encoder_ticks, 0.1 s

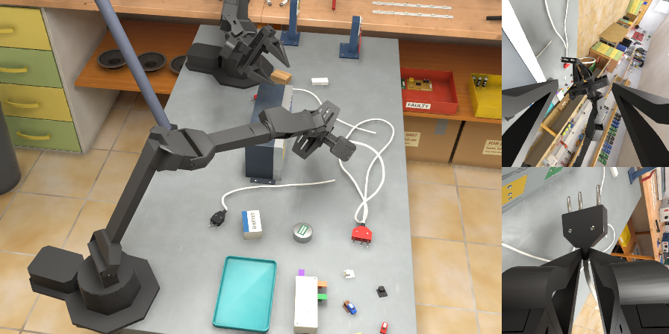R joints 47 32 67 33 47 57, 430 38 159, 11 69 -71, 39 63 67, 8. L joints 79 -15 124 -76 49 26, 281 128 258, 83 -41 -38, 48 15 87, 66. Camera 597 -1066 1107, -23 68 -69, 95 31 -1
2578,2411,2812,2423,2582,2695,8,2941,1879,3456,1183,2604,2341,66

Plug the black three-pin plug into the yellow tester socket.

2556,2443,2804,2523,2602,2549,4,2941,1878,3456,1183,2604,2341,65
